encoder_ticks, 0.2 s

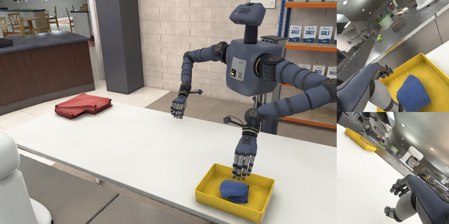R joints 40 73 -82 127 -17 -13 75, 411 -146 57, 31 35 -88, 59 65 47, 38, tips 15 20 124, 21 73 126, 4 73 125, -13 74 122, -28 76 109. L joints 80 91 -100 115 29 -62 90, 473 526 117, 15 13 -98, -73 -65 -20, 92, tips 15 7 124, 21 -100 125, 4 -100 125, -13 -100 121, -28 -100 105. Torso joints 692. Base. Camera 1066 1275 783, -35 -85 -41, -92 39 -4
2504,2874,1115,3498,1853,1904,2903,38,15,20,124,21,73,126,4,73,125,-13,74,122,-28,76,109,2963,3079,906,3362,2381,1346,3068,92,15,7,124,21,-100,125,4,-100,125,-13,-100,121,-28,-100,105,692,0,0,2048

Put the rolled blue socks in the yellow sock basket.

2505,2874,1115,3498,1853,1904,2903,38,15,21,125,21,73,126,4,74,125,-13,74,122,-28,76,109,2943,3047,896,3345,2365,1323,3118,92,15,7,124,21,-100,125,4,-100,126,-13,-101,122,-28,-99,105,692,0,0,2048
